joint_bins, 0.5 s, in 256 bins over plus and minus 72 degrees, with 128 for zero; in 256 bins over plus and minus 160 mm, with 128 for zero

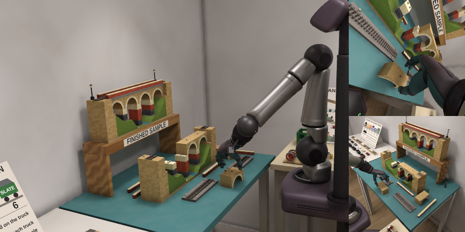R joints -24 -3 14 133 -55 54 76, 357 69 76, -7 -40 -91, 98 -18 0, 63, tips 14 8 124, 24 86 125, 6 86 126, -10 40 66, -22 39 59. Torso joints 530. Camera -161 1477 643, 46 -86 -23, -88 -46 -6

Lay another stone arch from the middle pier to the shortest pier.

128 135 129 131 120 124 139 139 129 132 128 128 124 128 128 124 128 128 128 128 128 128 128 128
